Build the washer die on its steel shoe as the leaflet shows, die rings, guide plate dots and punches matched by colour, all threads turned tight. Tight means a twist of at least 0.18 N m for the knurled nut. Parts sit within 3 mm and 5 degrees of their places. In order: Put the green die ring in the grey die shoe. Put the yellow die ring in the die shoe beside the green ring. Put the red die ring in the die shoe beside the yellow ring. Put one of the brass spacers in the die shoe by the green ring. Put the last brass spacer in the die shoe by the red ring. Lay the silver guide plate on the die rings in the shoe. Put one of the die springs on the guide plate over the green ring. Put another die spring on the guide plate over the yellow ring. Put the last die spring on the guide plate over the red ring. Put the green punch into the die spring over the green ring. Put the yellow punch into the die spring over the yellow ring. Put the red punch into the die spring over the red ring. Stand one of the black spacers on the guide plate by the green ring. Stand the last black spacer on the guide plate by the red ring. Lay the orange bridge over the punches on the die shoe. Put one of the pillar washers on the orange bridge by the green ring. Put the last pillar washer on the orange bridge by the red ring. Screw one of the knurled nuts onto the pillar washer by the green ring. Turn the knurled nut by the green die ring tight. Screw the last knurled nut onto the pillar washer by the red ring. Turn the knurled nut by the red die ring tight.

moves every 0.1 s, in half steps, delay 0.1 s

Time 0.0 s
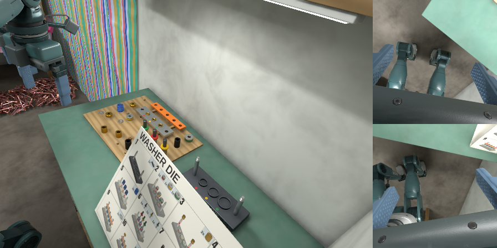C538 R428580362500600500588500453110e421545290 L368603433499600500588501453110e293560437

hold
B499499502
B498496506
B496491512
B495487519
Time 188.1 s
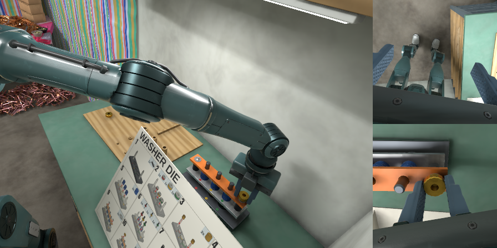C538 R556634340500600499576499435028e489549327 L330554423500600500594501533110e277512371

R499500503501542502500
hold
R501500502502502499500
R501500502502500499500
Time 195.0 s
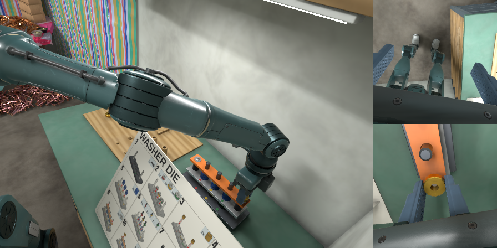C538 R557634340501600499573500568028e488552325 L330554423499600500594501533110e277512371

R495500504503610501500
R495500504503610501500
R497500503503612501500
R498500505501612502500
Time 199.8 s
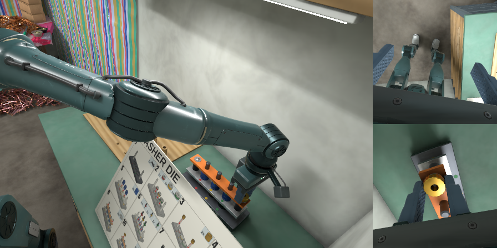C538 R556634341500600500418500442029e487556323 L330554423499600500594501533110e277512371

R499500498500584500500e499502496
R497500499500602500500
R497500499501606502500
R497500497501606502500
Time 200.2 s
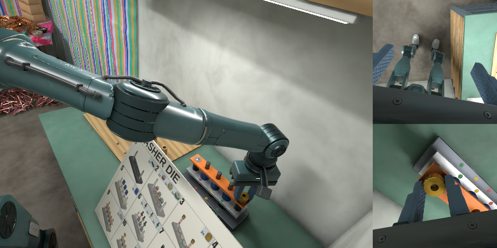C538 R556634341501600500401501489029e487556323 L330554423499600499594501533110e277512371

R497500497499606503500
R495500498499606503500
R495500498499606503500
R495500498501606502500
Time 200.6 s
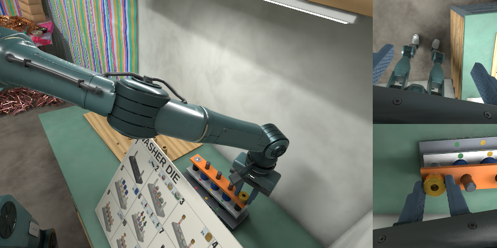C538 R557635341501600500429501570029e487554323 L330554423499600499594501533110e277512371

R496500499501606502500
R496500499501608504500
R496500499501608502500e503498501
R496500501499606503500
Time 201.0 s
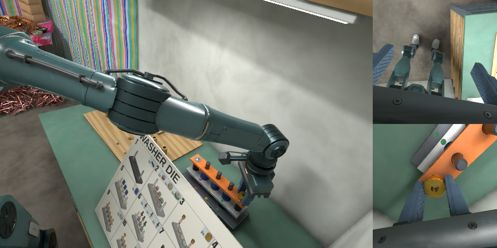C538 R556635340501600500500500600028e488553324 L330554423500600500594501533110e277512371

R496500501501606502500
R498500501501606502500
R498500501501600502500
R498500501501564502500
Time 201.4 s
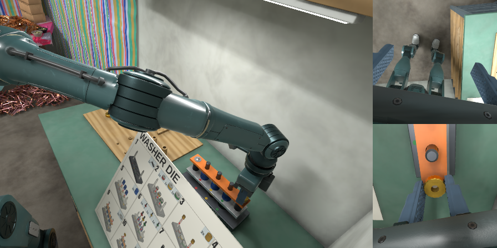C538 R556635340500600500570500571028e488552325 L330554423500600500594501533110e277512371

R498500501500524500500
hold
hold
R498500501501530502500
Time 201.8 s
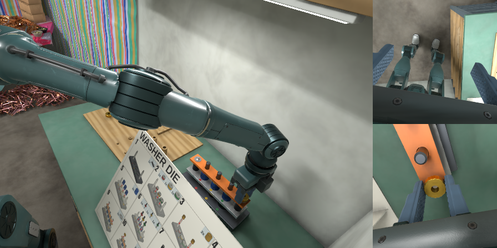C538 R556635341501600500582500557028e488551325 L330554423499600500594501533110e277512371

R498500501501560502500e501504502
R497500499500572500500
R497500499500568500500
R497500499501542502500
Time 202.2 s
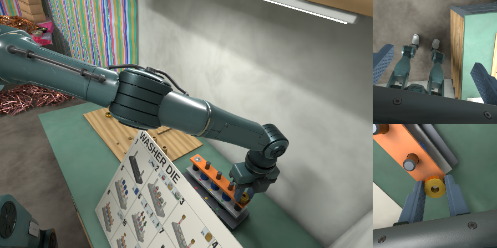C538 R556635341501600500598499520028e488551325 L330554423499600500594501533110e276512371

R497500499501518502500
hold
hold
R497500499498530501500
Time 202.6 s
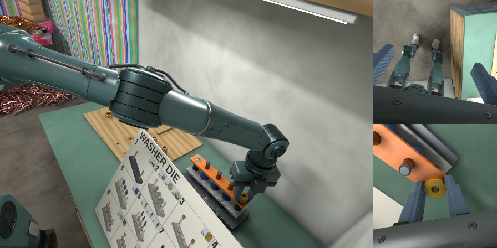C538 R556635341500600500600500508028e488551326 L330554423499600500594501533110e276512371

R497500499498560501500
R497500499501572502500
R497500499501568502500
R497500499501544502500
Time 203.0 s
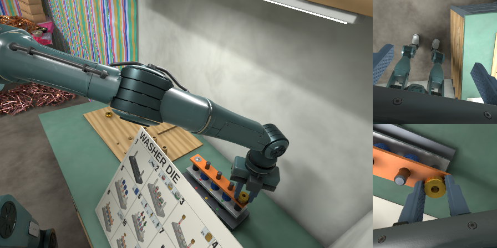C538 R556635341500600500595500469029e488550326 L330554423499600500594501533110e276512371

R496500501500518500500
hold
hold
R498500501501502502511
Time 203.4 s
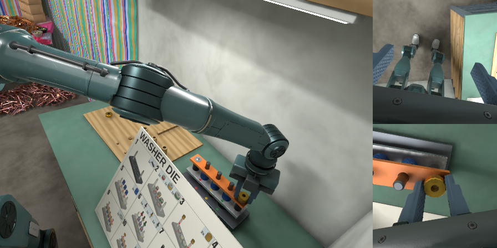C538 R556635340501600500590499457029e488550326 L330554423499600500594501533110e276512371

hold
R498498501500500500500
hold
R500496500
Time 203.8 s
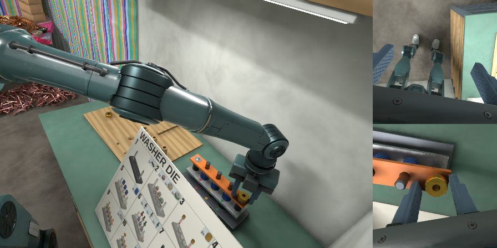C538 R556635340500600500590500457040e488550326 L330554423500600500594501533110e276512371

R501478502
R498458505500498500500
R482454515500490500500
R464460529500480500500e490446470
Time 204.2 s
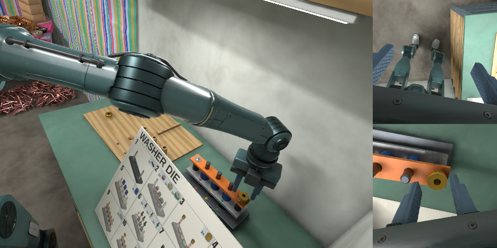C538 R555629341500600500591500458040e488546325 L330554423499600500594501533110e276512371

R453472541500470500500
R448484547500466500500
R445492550500464500500
R443496551500464500500
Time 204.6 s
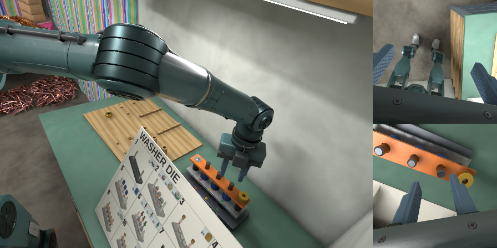C538 R545623350500600500598500479040e486534320 L330554423499600500594501533110e276512371

R443498549500464500500
R445500548500464500500e495484498
R445500548501462502500
R445500548501462502504
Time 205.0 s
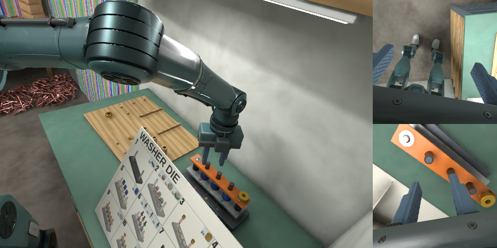C538 R532623361501600500600499507040e484528319 L330555423499600499594501533110e276512371

R445500548500464500500
R443500551500464500500
R443500551500464500500e501492510
R443500549500464500500e504500511
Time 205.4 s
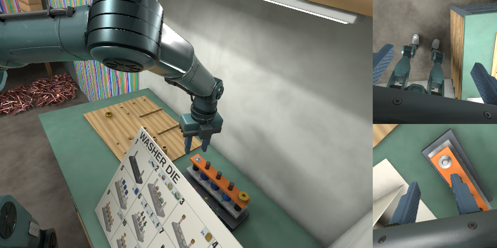C538 R520623372500600500594500534044e484525322 L330554423499600500594501533110e277512371

R445500548501464502500
R445502548501464502500
R445500548500464500500
R443500551500464500500
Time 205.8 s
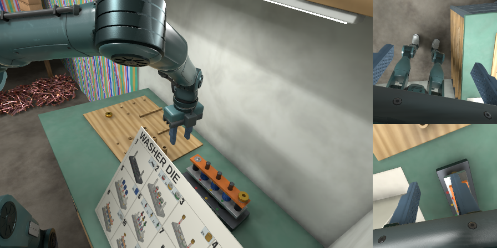C538 R509623381500600500583500556044e485524325 L330554423499600500594501533110e277512371

R445500550500464500500e508508525
R445500548500464500500
R445500548500464500500
R443500549500464500500
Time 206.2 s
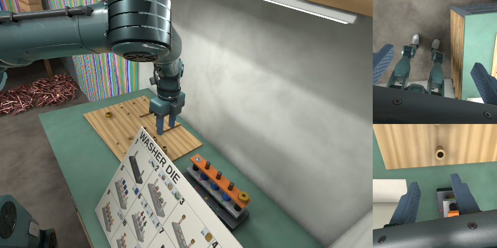C538 R495623393500600500562500579044e487525331 L330554423499600500594501533110e277512371

R443500549500464500500
R443500549500464500500
R445500550500464500500e508524537
R445500550500464500500
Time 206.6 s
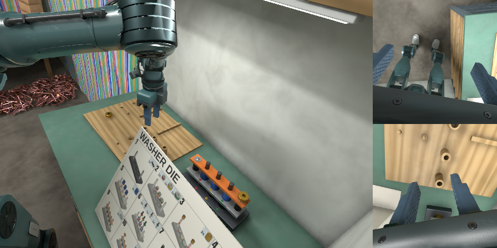C538 R483623404500600500538500592044e488527340 L330554423499600500594501533110e277512371

R443500551501464502500
R442500547500464500500
R445500548500464500500
R445500548500464500500
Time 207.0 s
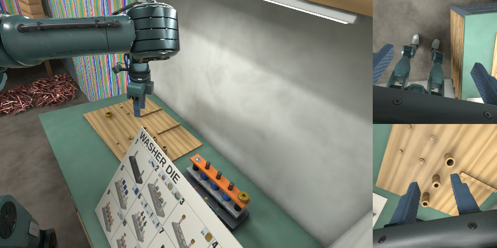C538 R471623415500600500511500599044e490532350 L330554423499600500594501533110e277512371

R445500548500464500500
R443502549500464500500
R443504551500464500500
R445508550500464500500
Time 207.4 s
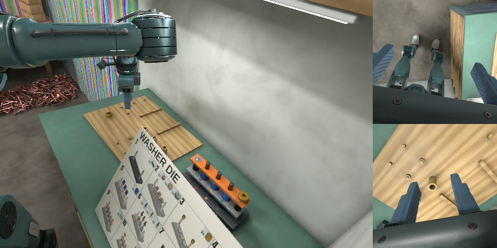C538 R458623426500600499484501599044e489539362 L330554423499600500594501533110e277512371

R447514548503464501500
R447520548503464501500
R448526545500464500500
R449532543500464500500
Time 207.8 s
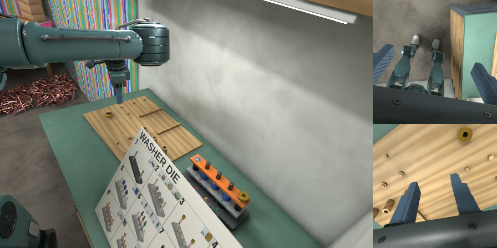C538 R446627436500600500457500590044e485546374 L330554423499600500594501533110e277512371

R453540541500464500500
R456546538500462500500
R462554532500462500500
R471560527502466499500e469528538
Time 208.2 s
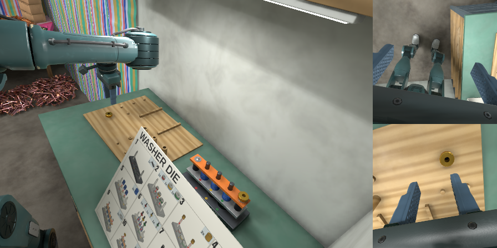C538 R436636445500600500434500575044e478555386 L330554423499600500594501533110e277512371

R481562519502474499500e474520530
R489554512502482499500e479524520
R495534504500490500500e490516508
hold
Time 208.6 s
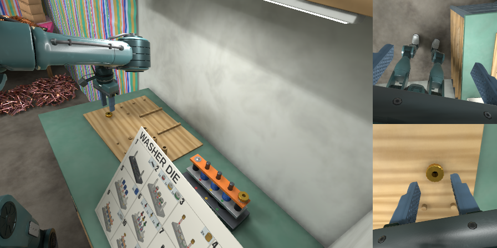C538 R432649448500600500421500562044e473561393 L330554423500600499594501533110e277512371

hold
hold
R500520500
R500540500
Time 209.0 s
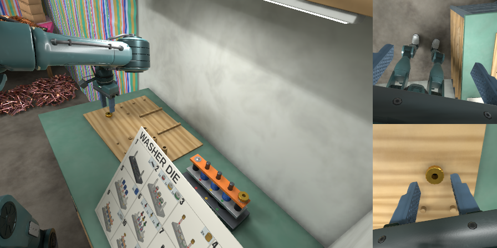C538 R433649448500600500421500561044e472562393 L330554423500600500594501533110e277512371

R499544498
R502534499
R500518500
R500506500
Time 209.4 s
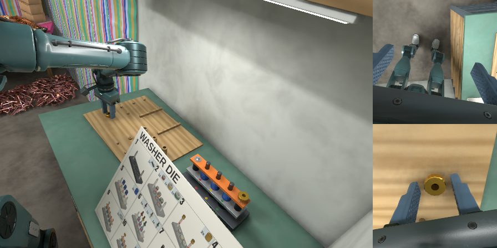C538 R433658448500600500421500561044e470565394 L330554423500600500594501533110e277512371

hold
R502500499500500500476
hold
hold
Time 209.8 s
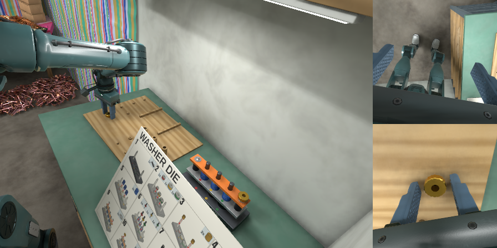C538 R433658448500600500421500561038e470565395 L330554423500600500594501533110e277512371

hold
hold
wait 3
R500476500
R501452497500498500500
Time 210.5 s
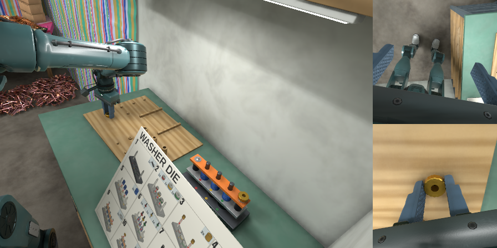C538 R433658448500600500421500561028e470565394 L330554423500600500594501533110e277512371

R503442497501484502500
R508444493500472500500
R513448489500466500500
R516450486500464500500
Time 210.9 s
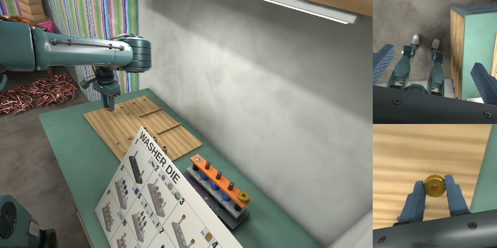C538 R433648448500600500416500555028e474560392 L330554423500600500594501533110e277512371

R521454482500464500500
R526458478500464500500
R530460477500464500500
R530462475498464501500
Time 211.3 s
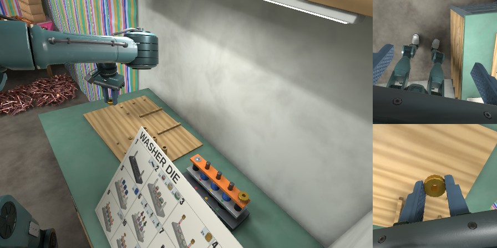C538 R438637443500600501404500527028e479555386 L330554423500600499594501533110e277512371

R533468474498464501500
R536472471500464500500
R538476468500464500500
R538478468500464500500
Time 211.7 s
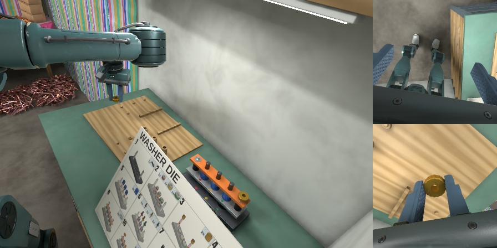C538 R446629438499600500400499500028e484549377 L330555423500600499594501533110e277512371

R540482469499464498500
R542484469499464498500
R542488467500464500500
R543494466498464501500
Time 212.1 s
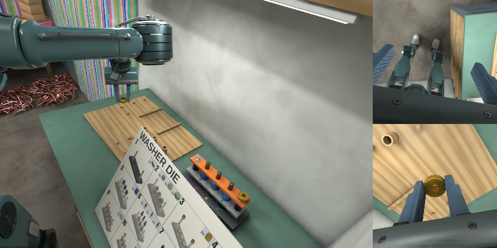C538 R453625432500600500403500476028e487543368 L330554423500600499594501533110e277512371

R543496466498464501500
R543498466500464500500e507482459
R543500466500464500500
R543500466500464500500
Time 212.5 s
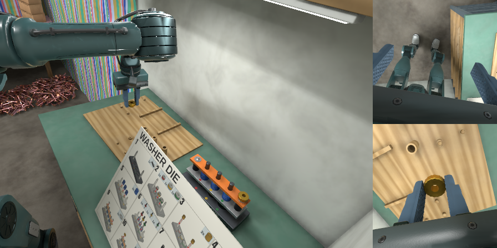C538 R464624423500600500415500448028e489538360 L330554423500600499594501533110e277512371

R543500466500464500500
R543500464499464498500
R543500466499464498500
R542500467500464500500
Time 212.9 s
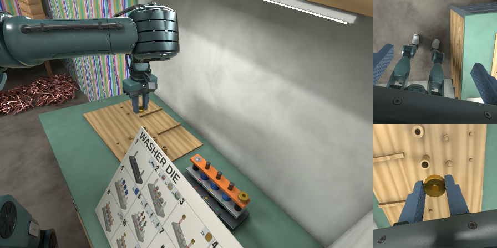C538 R473624416500600500432500427028e490533352 L330555423500600499594501533110e276512371

R543500466500464500500
R543498466500464500500
R543498464500464500500e497490467
R543500466500464500500e498496469
